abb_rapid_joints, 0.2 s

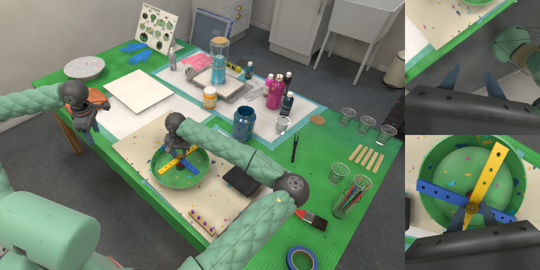R joints 95 31 -87 112 95 -94 -114, 672 4 127, 1 0 -100, -26 97 0, 37. L joints 115 65 -81 132 119 -105 4, 497 280 317, 0 -1 -100, -92 -39 0, 57. Torso joints 473. Base. Camera 8 -401 1061, 64 28 -72, 40 -92 0
T_ROB_R: MoveAbsJ [94.7,30.5,-86.7,111.9,95.1,-93.6,-113.5], vmax, fine, tool0;
T_ROB_R: g_MoveTo 37.2;
T_ROB_L: MoveAbsJ [114.7,65.3,-80.8,131.5,119.1,-105.5,4.3], vmax, fine, tool0;
T_ROB_L: g_MoveTo 57.2;
Set_torso [472.7];
Set_base [0.0,0.0,0.0];

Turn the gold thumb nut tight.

T_ROB_R: MoveAbsJ [95.0,30.6,-87.0,111.9,95.3,-93.4,-118.5], vmax, fine, tool0;
T_ROB_R: g_MoveTo 17.4;
T_ROB_L: MoveAbsJ [114.7,65.3,-80.9,131.6,119.1,-105.4,4.3], vmax, fine, tool0;
